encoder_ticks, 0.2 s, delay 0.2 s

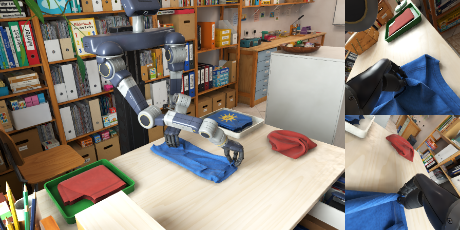R joints -18 46 3 41 31 -59 -57, 632 57 36, 5 7 -100, 47 88 9, 0, tips 15 37 125, 22 52 126, 3 50 125, -13 47 122, -27 49 110. L joints -14 -3 -21 109 21 -79 -41, 313 -40 46, -1 4 -100, -24 97 5, 0, tips 16 -43 124, 23 -56 126, 3 -46 124, -12 -47 122, -28 -49 109. Torso joints 577. Base. Camera 1236 -836 717, -69 61 -38, 68 74 -5
1843,2573,2082,2519,2401,1379,1405,0,15,37,125,22,52,126,3,50,125,-13,47,122,-27,49,110,1887,2018,1814,3284,2288,1147,1581,0,16,-43,124,23,-56,126,3,-46,124,-12,-47,122,-28,-49,109,577,0,0,2048

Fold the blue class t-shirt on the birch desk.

1843,2576,2082,2513,2404,1379,1400,0,18,59,114,20,41,121,4,48,122,-13,52,122,-29,54,110,1886,2017,1813,3279,2288,1152,1580,0,20,-75,108,19,-37,118,5,-41,121,-12,-48,122,-28,-50,109,577,0,0,2048
